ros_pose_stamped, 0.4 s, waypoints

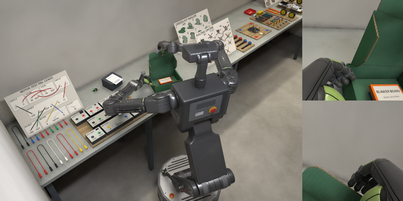R 607 4 1103, 42 1 -91, 91 1 42, 36, tips 15 21 124, 21 72 125, 4 72 125, -12 73 122, -27 75 109. L 513 119 925, 3 -82 -57, -100 -7 4, 67, tips 18 -5 125, 22 -86 125, 3 -87 126, -12 -88 122, -27 -87 110. Base. Camera -948 605 2212, 68 -22 -69, -34 -94 -3
right_pose: {position: {x: 0.6072, y: 0.0037, z: 1.1031}, orientation: {x: 0.686, y: 0.696, z: 0.151, w: 0.149}}
right_gripper: {position: 0.0361}
right_thumb: {thumb_x: 0.0151, thumb_y: 0.0212, thumb_z: 0.1244}
right_index: {index_x: 0.0209, index_y: 0.0724, index_z: 0.1255}
right_middle: {middle_x: 0.0040, middle_y: 0.0723, middle_z: 0.1250}
right_ring: {ring_x: -0.0122, ring_y: 0.0732, ring_z: 0.1217}
right_little: {little_x: -0.0271, little_y: 0.0748, little_z: 0.1093}
left_pose: {position: {x: 0.5128, y: 0.1192, z: 0.9249}, orientation: {x: 0.654, y: -0.599, z: 0.324, w: 0.329}}
left_gripper: {position: 0.0666}
left_thumb: {thumb_x: 0.0184, thumb_y: -0.0054, thumb_z: 0.1245}
left_index: {index_x: 0.0223, index_y: -0.0865, index_z: 0.1255}
left_middle: {middle_x: 0.0035, middle_y: -0.0874, middle_z: 0.1258}
left_ring: {ring_x: -0.0121, ring_y: -0.0878, ring_z: 0.1221}
left_little: {little_x: -0.0265, little_y: -0.0868, little_z: 0.1098}
base: {forward: 0.0000, left: 0.0000, turn_left: 0.000}

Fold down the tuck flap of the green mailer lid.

right_pose: {position: {x: 0.6083, y: 0.0037, z: 1.1025}, orientation: {x: 0.686, y: 0.696, z: 0.150, w: 0.149}}
right_gripper: {position: 0.0243}
right_thumb: {thumb_x: 0.0152, thumb_y: 0.0277, thumb_z: 0.1244}
right_index: {index_x: 0.0209, index_y: 0.0648, index_z: 0.1255}
right_middle: {middle_x: 0.0040, middle_y: 0.0656, middle_z: 0.1250}
right_ring: {ring_x: -0.0122, ring_y: 0.0661, ring_z: 0.1217}
right_little: {little_x: -0.0271, little_y: 0.0680, little_z: 0.1093}
left_pose: {position: {x: 0.5110, y: 0.1189, z: 0.9087}, orientation: {x: 0.661, y: -0.600, z: 0.310, w: 0.328}}
left_gripper: {position: 0.0646}
left_thumb: {thumb_x: 0.0014, thumb_y: -0.0095, thumb_z: 0.1227}
left_index: {index_x: 0.0162, index_y: -0.0900, index_z: 0.1250}
left_middle: {middle_x: 0.0047, middle_y: -0.0877, middle_z: 0.1251}
left_ring: {ring_x: -0.0121, ring_y: -0.0876, ring_z: 0.1221}
left_little: {little_x: -0.0274, little_y: -0.0903, little_z: 0.1085}
base: {forward: 0.0001, left: -0.0001, turn_left: 0.000}
